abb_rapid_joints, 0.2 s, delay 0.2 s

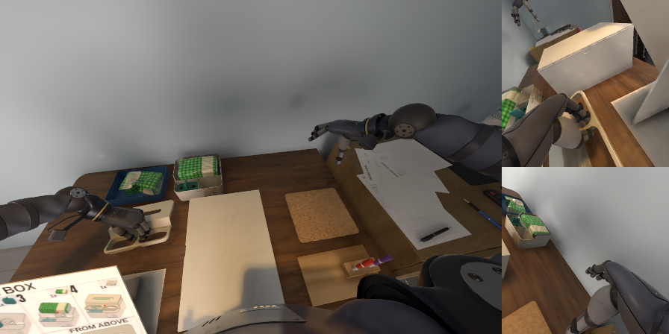R joints 58 90 -56 123 82 -45 12, 480 -330 303, 16 8 -98, 89 41 18, 96, tips 15 -12 123, 21 106 124, 4 106 125, -13 107 122, -28 104 102. L joints 86 66 -122 90 -45 61 93, 387 327 83, -27 0 -96, 2 100 0, 4, tips 16 -37 125, 23 -56 124, 7 -55 125, -9 -40 60, -21 -39 54. Torso joints 719. Base. Head -11 49. Camera 127 -15 678, 65 -12 -75, -19 -98 0
T_ROB_R: MoveAbsJ [57.7,89.6,-56.2,122.9,81.9,-44.9,12.1], vmax, fine, tool0;
T_ROB_R: g_MoveTo 96.0;
T_ROB_R: Set_thumb [15.0,-12.1,123.1];
T_ROB_R: Set_index [21.1,105.7,124.2];
T_ROB_R: Set_middle [4.0,106.3,125.3];
T_ROB_R: Set_ring [-12.5,106.7,121.6];
T_ROB_R: Set_little [-28.1,104.4,102.2];
T_ROB_L: MoveAbsJ [86.0,65.7,-122.0,89.6,-44.7,60.9,92.6], vmax, fine, tool0;
T_ROB_L: g_MoveTo 3.8;
T_ROB_L: Set_thumb [16.0,-37.1,124.7];
T_ROB_L: Set_index [23.4,-56.3,124.3];
T_ROB_L: Set_middle [7.4,-55.4,125.3];
T_ROB_L: Set_ring [-9.5,-39.9,59.6];
T_ROB_L: Set_little [-21.1,-39.4,54.2];
Set_torso [719.1];
Set_base [0.0,0.0,0.0];
Set_head [-10.8,48.7];

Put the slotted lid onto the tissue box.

T_ROB_R: MoveAbsJ [57.7,89.5,-56.2,122.9,81.8,-44.8,12.1], vmax, fine, tool0;
T_ROB_R: Set_thumb [14.9,-12.0,123.1];
T_ROB_L: MoveAbsJ [96.9,70.8,-118.7,96.8,-47.4,70.2,103.4], vmax, fine, tool0;
T_ROB_L: g_MoveTo 0.0;
T_ROB_L: Set_thumb [17.3,-55.8,117.5];
T_ROB_L: Set_index [21.9,-48.2,121.1];
T_ROB_L: Set_middle [5.7,-44.3,119.2];
T_ROB_L: Set_ring [-9.6,-40.1,59.3];
T_ROB_L: Set_little [-20.7,-39.4,54.2];
